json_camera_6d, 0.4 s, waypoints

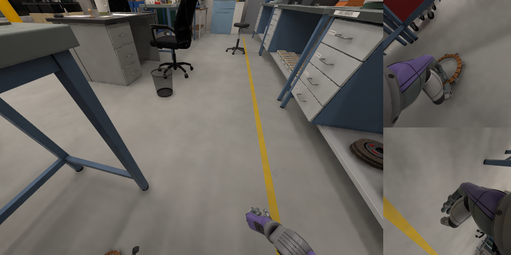R 302 378 570, 52 -2 85, -80 32 50, 12, tips 13 23 124, 23 48 124, 7 52 124, -10 44 54. L -332 665 592, 0 71 70, 100 0 0, 2, tips 17 -34 106, 19 -58 108, 7 -43 65, -10 -42 58. Base. Head 14 45. Camera 894, 0 -71 -70
{"right": {"position": [0.302, 0.378, 0.570], "rotation": [0.283, 0.948, -0.146, -0.804, 0.318, 0.503], "gripper": 0.012, "thumb": [0.013, 0.023, 0.124], "index": [0.023, 0.048, 0.124], "middle": [0.007, 0.052, 0.124], "ring": [-0.010, 0.044, 0.054]}, "left": {"position": [-0.332, 0.665, 0.592], "rotation": [-0.003, -0.702, 0.712, 1.000, -0.002, 0.002], "gripper": 0.002, "thumb": [0.017, -0.034, 0.106], "index": [0.019, -0.058, 0.108], "middle": [0.007, -0.043, 0.065], "ring": [-0.010, -0.042, 0.058]}, "base": [0.000, 0.000, 0.000], "head": [0.240, 0.779]}

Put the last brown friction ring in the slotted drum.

{"right": {"position": [0.302, 0.378, 0.570], "rotation": [0.283, 0.948, -0.146, -0.804, 0.318, 0.503], "gripper": 0.012, "thumb": [0.013, 0.023, 0.124], "index": [0.023, 0.047, 0.124], "middle": [0.007, 0.052, 0.124], "ring": [-0.010, 0.044, 0.054]}, "left": {"position": [-0.333, 0.651, 0.578], "rotation": [-0.004, -0.701, 0.713, 0.991, -0.099, -0.092], "gripper": 0.000, "thumb": [0.017, -0.037, 0.105], "index": [0.019, -0.054, 0.106], "middle": [0.007, -0.044, 0.064], "ring": [-0.010, -0.043, 0.057]}, "base": [0.000, 0.000, 0.000], "head": [0.240, 0.779]}
